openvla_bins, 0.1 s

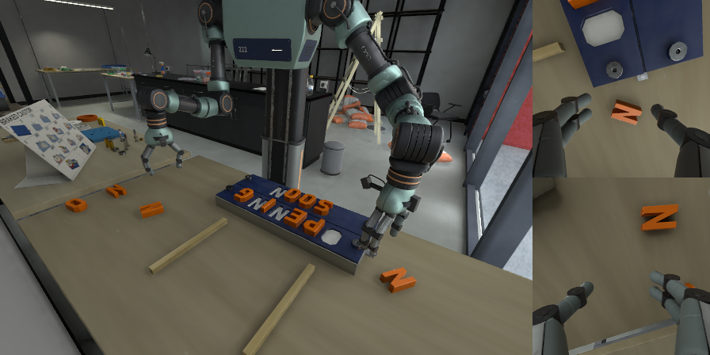R -359 -36 852, -3 88 47, -84 23 -50, 77, tips 0 -47 145, 12 47 146, -12 47 147. L 269 142 556, -4 89 46, 83 -23 52, 82, tips 0 50 145, 12 -49 147, -12 -49 147. Base. Camera 479, 3 -89 -46

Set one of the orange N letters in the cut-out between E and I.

128 128 128 128 128 128 157 128 128 128 128 128 128 128 128 128 137 137 125 128 133 131 167 128 128 128 128 128 128 128 128 128 128 128 128
